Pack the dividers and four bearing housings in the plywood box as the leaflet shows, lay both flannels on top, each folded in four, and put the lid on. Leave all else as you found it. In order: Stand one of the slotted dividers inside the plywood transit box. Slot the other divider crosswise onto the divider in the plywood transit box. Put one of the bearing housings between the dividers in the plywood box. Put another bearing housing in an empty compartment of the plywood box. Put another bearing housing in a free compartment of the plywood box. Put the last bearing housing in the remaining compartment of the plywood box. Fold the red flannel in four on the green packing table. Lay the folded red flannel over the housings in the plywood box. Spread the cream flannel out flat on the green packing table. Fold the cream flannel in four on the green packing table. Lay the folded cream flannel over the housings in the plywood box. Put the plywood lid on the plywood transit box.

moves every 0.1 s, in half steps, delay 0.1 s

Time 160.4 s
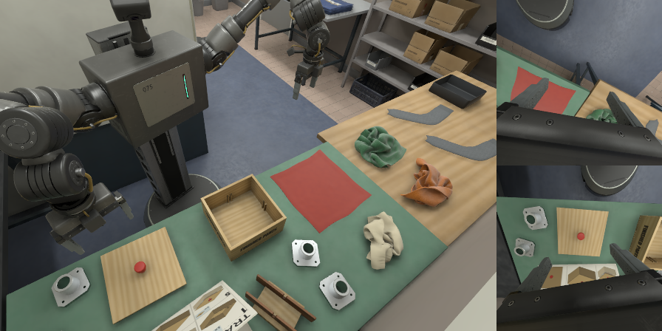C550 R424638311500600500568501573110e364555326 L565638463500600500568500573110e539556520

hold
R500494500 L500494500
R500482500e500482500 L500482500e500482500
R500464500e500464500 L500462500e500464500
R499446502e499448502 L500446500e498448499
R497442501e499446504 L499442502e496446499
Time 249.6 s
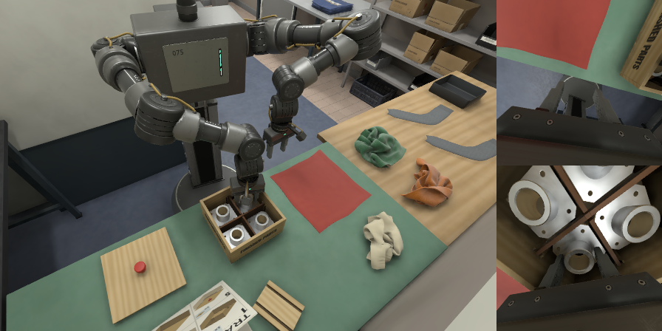C550 R508690366500600501401500483055e454593364 L536668407500600500418500443055e584567426

R500466500
R498440499
R498422499
R500416500
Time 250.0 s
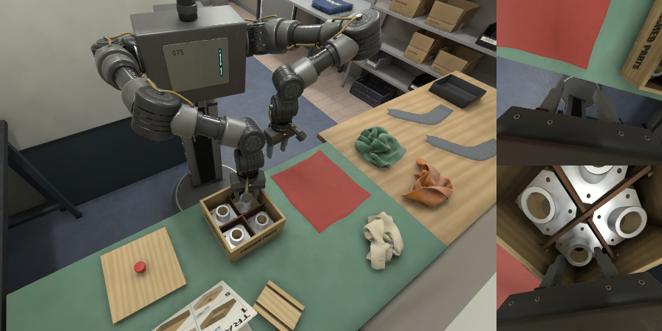C550 R508683365500600500401500483055e453589364 L536668407500600500418500443055e584567426

R499424502
R499444502e493452506
R498462499e496466505
R500480500
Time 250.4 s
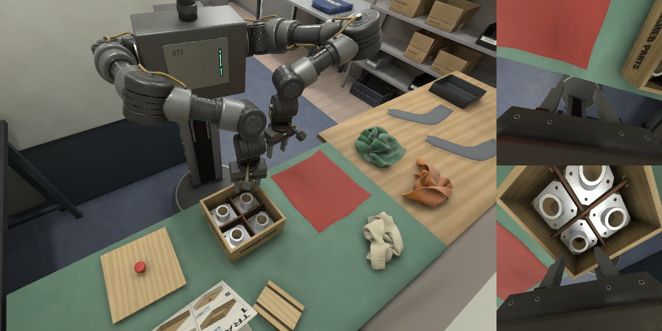C550 R508670366500600500401500483055e451580364 L536668407500600500418500443055e584567426

R500492500
hold
hold
B501500503
B506500513
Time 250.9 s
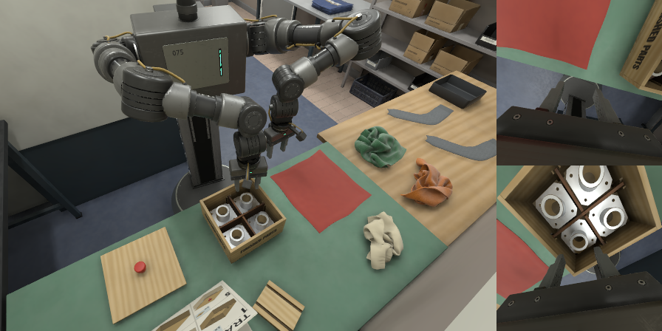C550 R508668366500600501401500483055e451577364 L536668407500600500418500443055e584567426

B512500529
R504502500 B518501545
L506502500 B523501557
B528502566
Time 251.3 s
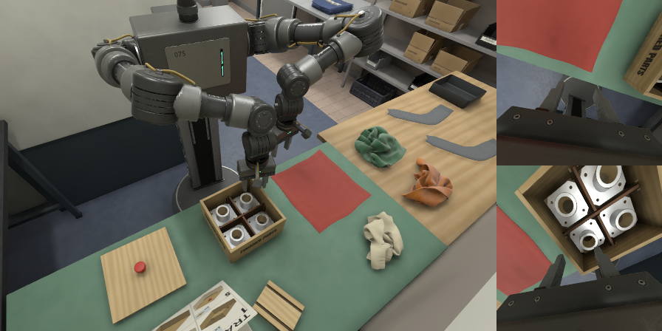C550 R517668366500600501403500476055e461577361 L542668409501600500422501437055e589567432

B531502572
R501498503 L500500500 B532502577
B532502576
B530502573
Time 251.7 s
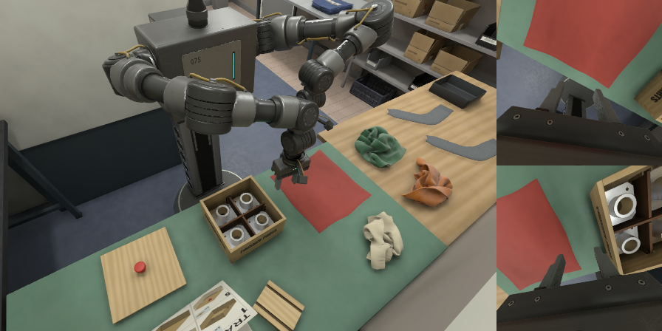C550 R549668372500600501411500455055e498577354 L563668419500600500438500421055e605567455

B528502568
B524502558
R496498499 B520501546
B513501531
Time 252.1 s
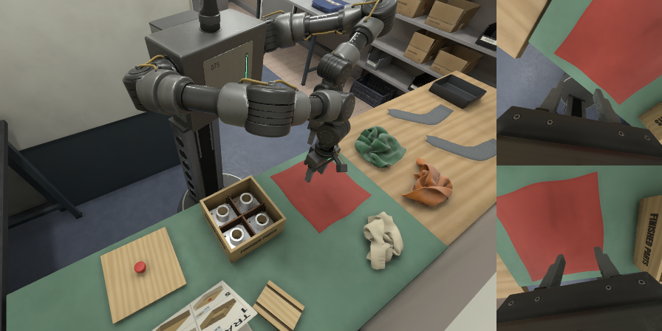C550 R572668382499600500421500439055e524577354 L578668431500600500454500411055e611567472

B507500516
R494498498 L495498496
hold
hold
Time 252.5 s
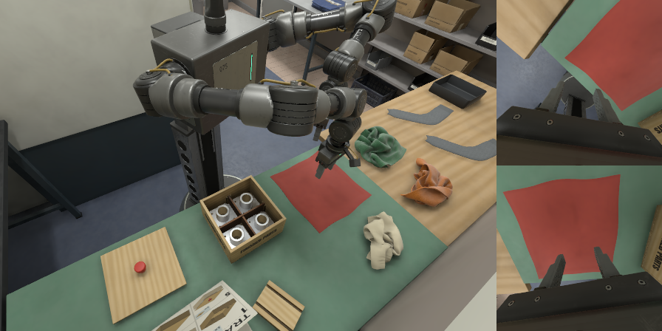C550 R577668384499600500423500436055e528577355 L581668434500600500458500409055e612567475

hold
hold
R494506498500514500500 L513510490500488500500
R488512493500528500500 L525518476500474500500
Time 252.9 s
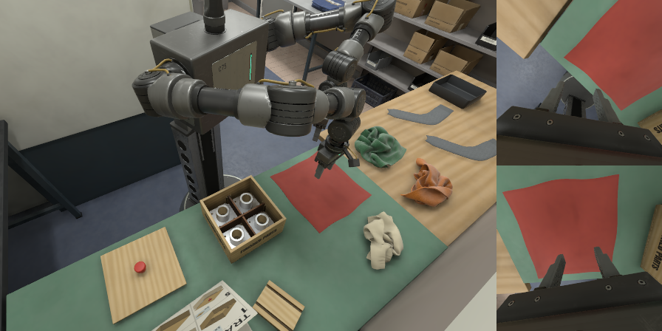C550 R577668384499600500423500436055e528577354 L580668433500600500458500409055e612567474

R481520488500546500500 L540530460500458500500
R478524485500556500500e491518475 L548536450500448500500
R476526486500562500500e490512477 L557544443500440500500
R476524486500562500500e488508476 L561544440500440500500
